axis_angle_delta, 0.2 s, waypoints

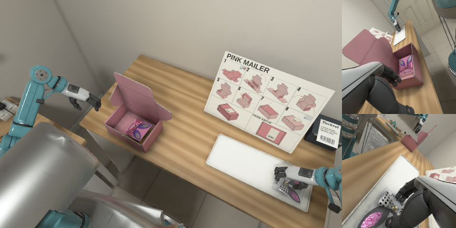R 406 -535 21, 0 0 -100, 35 94 0, 49, tips 15 15 125, 21 78 126, 4 79 126. L 503 315 143, 0 0 -100, -21 98 0, 62, tips 15 -8 125, 21 -85 126, 4 -85 126. Base. Camera 89 -201 873, 52 18 -83, 24 -97 -6

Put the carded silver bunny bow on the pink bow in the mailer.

right position: 0.0 0.0 0.0; gripper: 3.7; thumb: 0.0 0.7 0.0; index: 0.0 -0.6 0.0; middle: 0.0 -0.5 0.0
left position: 0.0 0.0 0.0; gripper: 6.3; thumb: 0.0 0.0 0.0; index: 0.0 0.0 0.0; middle: 0.0 0.0 0.0
base: 0.0 0.0 0.0
